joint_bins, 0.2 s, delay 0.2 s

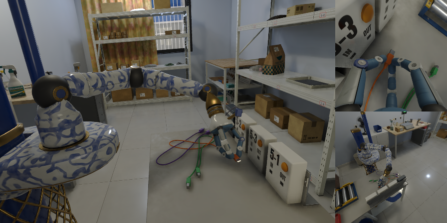R joints -51 90 -78 82 -131 -52 -18, 628 -62 847, 16 -68 -71, -99 -13 -10, 9, tips 0 -20 147, 6 6 145, -6 6 144. Torso joints 539. Base. Camera 409 -656 1224, 2 95 -32, 100 -5 -8

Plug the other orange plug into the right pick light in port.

127 115 137 141 129 146 93 0 128 128 128 127 128 128 129 127 128 128 128 128 128
